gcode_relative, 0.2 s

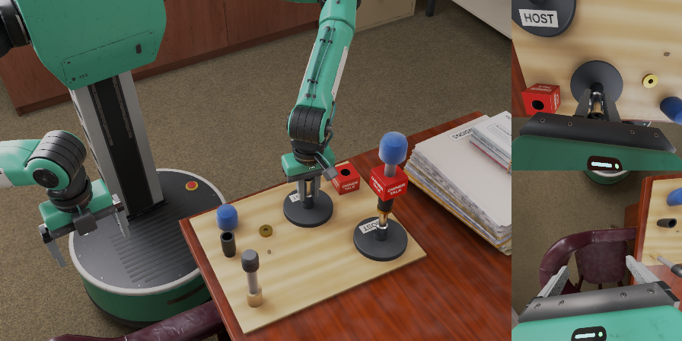R 651 -225 247, 0 0 -100, 0 100 0, 110. L 617 263 64, 0 0 -100, -24 -97 0, 24. Camera 1372 -248 1036, -64 32 -70, 50 86 -6

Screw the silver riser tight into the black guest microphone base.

T1 G91 G1 X0.0 Y0.1 Z0.0
T2 G91 G1 X-0.1 Y0.1 Z0.0 A0.0 B0.0 C0.0 S11.8
